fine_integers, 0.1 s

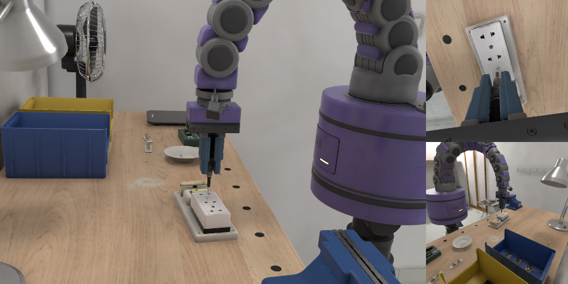R 479 220 122, 0 0 -100, 100 4 0, 14. Base. Camera 617 1091 443, -15 -94 -29, -99 14 6
47868,21990,12247,-21707,-22655,-18,1356,0,0,0

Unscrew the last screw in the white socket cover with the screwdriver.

47945,21798,12194,-26766,-16386,-12,416,-2,-15,0
